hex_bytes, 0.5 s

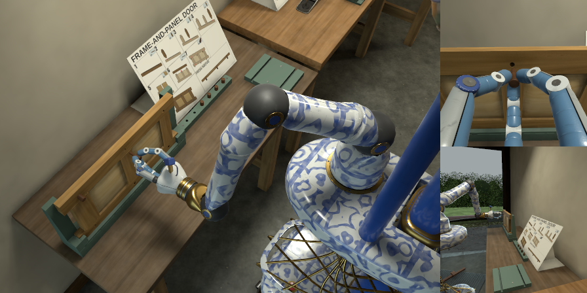R -216 997 651, -82 0 58, 50 51 70, 8, tips 0 -12 146, 11 6 146, -10 6 146. Base. Camera 1242, 0 82 57, 100 0 0

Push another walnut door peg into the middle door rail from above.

7F17FF81C800800800FFF800800800800800800800800800800800800
